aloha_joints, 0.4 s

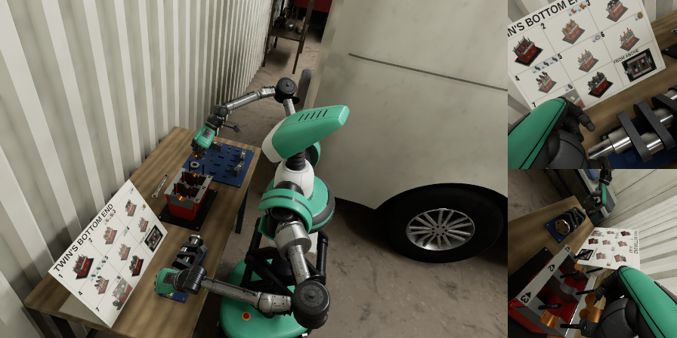R joints -26 128 40 116 142 -38 -65, 470 -115 239, 34 3 -94, -2 100 2, 11, tips 15 29 124, 15 64 125, 7 45 63, -10 42 56, -22 41 52. L joints 91 119 -96 126 98 -40 5, 359 415 96, 0 -25 -97, -100 1 0, 25, tips 15 -19 125, 15 -74 125, 7 -43 74, -10 -40 66, -21 -39 59. Torso joints 231. Base. Camera 96 935 1112, 9 -77 -63, -96 -23 14
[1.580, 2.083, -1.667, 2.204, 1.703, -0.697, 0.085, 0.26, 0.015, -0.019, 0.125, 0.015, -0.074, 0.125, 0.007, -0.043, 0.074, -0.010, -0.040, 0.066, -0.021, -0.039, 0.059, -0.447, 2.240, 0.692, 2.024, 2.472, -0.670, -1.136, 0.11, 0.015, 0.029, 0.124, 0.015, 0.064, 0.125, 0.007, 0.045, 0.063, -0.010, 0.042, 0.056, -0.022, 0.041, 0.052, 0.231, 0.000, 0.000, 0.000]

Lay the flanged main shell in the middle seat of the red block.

[1.582, 2.087, -1.664, 2.207, 1.706, -0.700, 0.083, 0.26, 0.015, -0.019, 0.124, 0.015, -0.074, 0.125, 0.006, -0.043, 0.074, -0.010, -0.040, 0.066, -0.021, -0.039, 0.059, -0.702, 2.416, 0.826, 2.020, 2.246, -0.451, -0.887, 0.00, 0.016, 0.044, 0.119, 0.018, 0.049, 0.120, 0.007, 0.045, 0.063, -0.011, 0.042, 0.056, -0.021, 0.041, 0.052, 0.230, 0.000, 0.000, 0.000]
